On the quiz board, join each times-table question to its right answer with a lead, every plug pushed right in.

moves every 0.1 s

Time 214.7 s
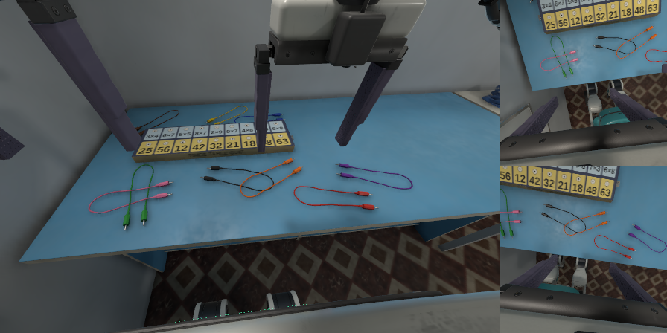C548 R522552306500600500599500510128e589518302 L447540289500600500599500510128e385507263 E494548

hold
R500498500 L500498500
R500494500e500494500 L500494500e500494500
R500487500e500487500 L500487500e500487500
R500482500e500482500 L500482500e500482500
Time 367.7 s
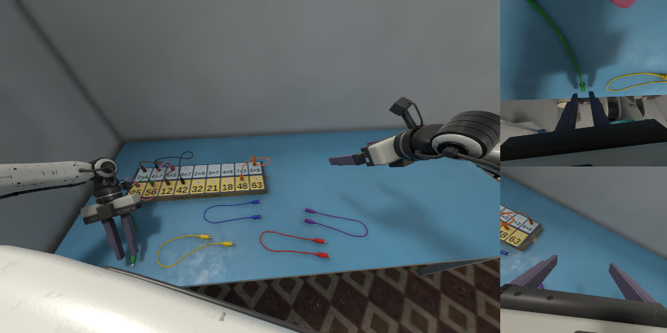C548 R581597349492576565593482532128e629548243 L409645285523571433595500532027e371548276 E514548

L500518499
L500512500
L500506500
hold
hold
L500500500500500500473
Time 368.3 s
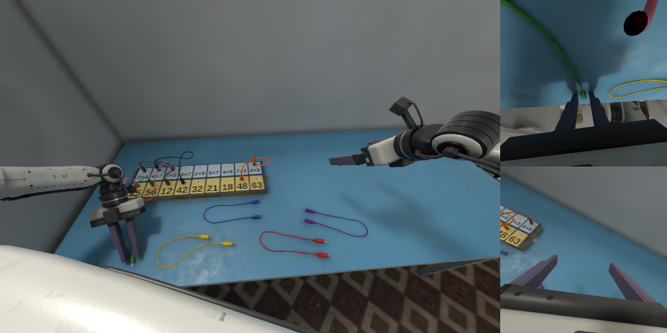C548 R581598349492576565593482532128e629548243 L409649285522571433595500531027e373551279 E514548

hold
hold
hold
hold
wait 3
L501486503501500501500
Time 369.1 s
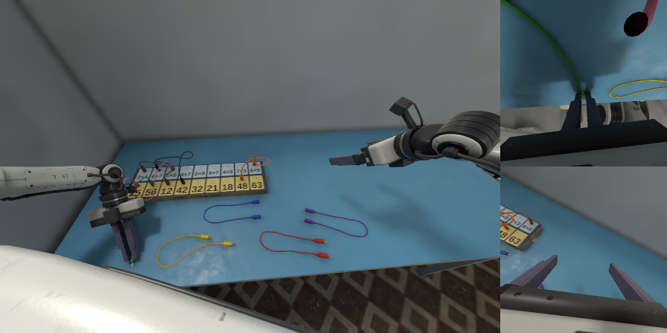C548 R581598349492576565593482532128e629548243 L409649285522571433595500531012e373551279 E514548

L503472508503500503500
L507460520508499508500
L511454532513498512500
L513456541517498514500
L514461545518497515500
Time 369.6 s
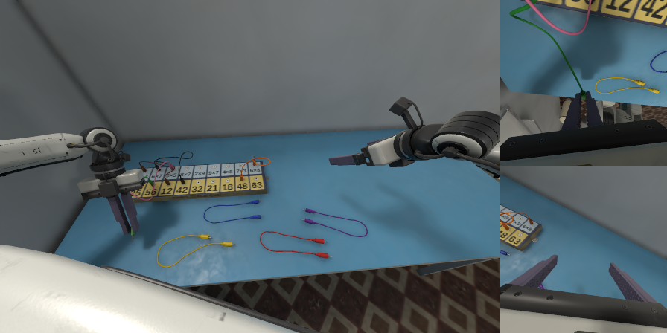C548 R581598349492576565593482532128e629548243 L414627301508588453593511535012e370544273 E514548

L516467548520497516500
L516472550522497516500e510492522
L516476551523496515500e513492525
L517479552524495514500e516493526
L517484552525495514500e519494528
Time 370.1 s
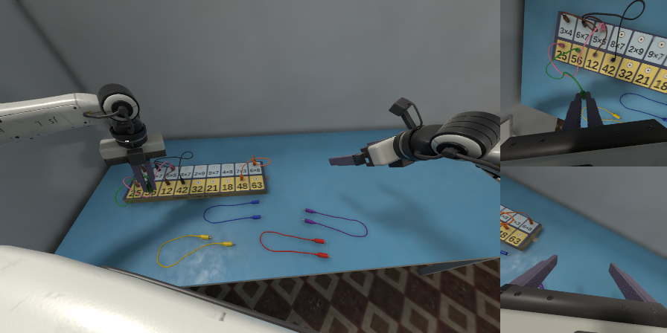C548 R581598349492576565593482532128e629548243 L423612329482598493585519549012e376541285 E514548

L517488553526496513500e521494528
L517495553526496512500
L517501553527496511500
L516511551527497511500
L515522549526498510500
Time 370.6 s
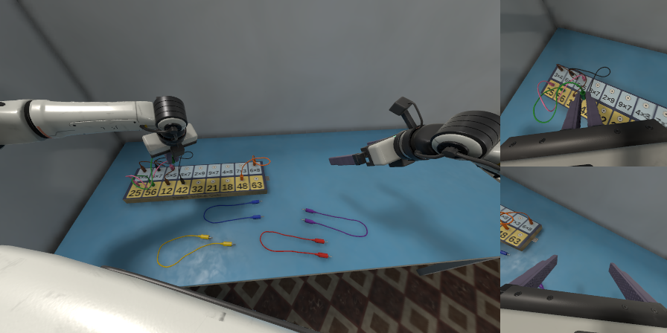C548 R581597349492576565593482532128e628548243 L432613358459584537577510563012e390541301 E514548

L513538541522499507500
L511549532517499505500
L506547518511500503500
L502538507505501501500
L499523501
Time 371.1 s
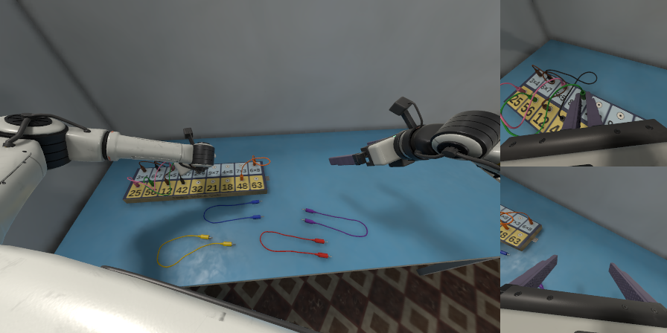C548 R581597349492576565593482532128e628548243 L436634370453570554576500565012e404553309 E514548

L498511499
L493504502
L488502505
L488501505
L491500504
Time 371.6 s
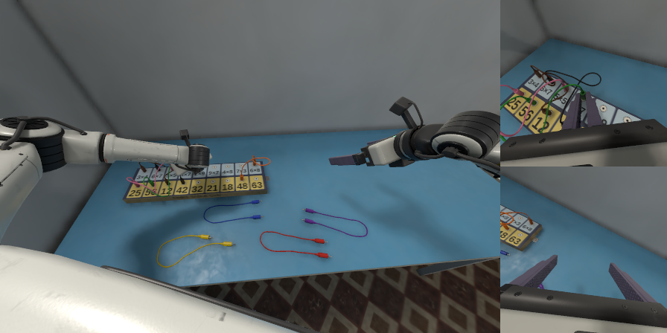C548 R581597349492576565593482532128e629548243 L432636372454571554576500565012e403554308 E514548

L495500503
L498500501
hold
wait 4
L500502500
L499503500
